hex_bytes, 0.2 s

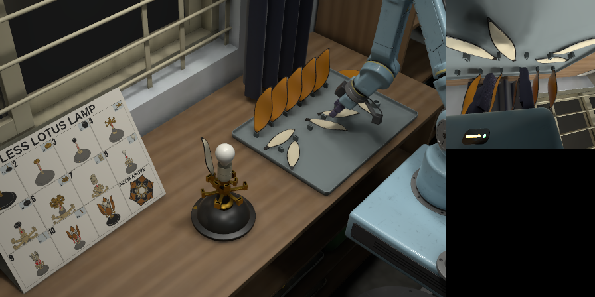R 330 1059 1315, -46 87 18, -38 -1 -92, 44. Base. Camera 1139, 1 67 74, 100 -2 0

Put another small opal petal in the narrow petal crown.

86C7CD88A8078017E5635800800800
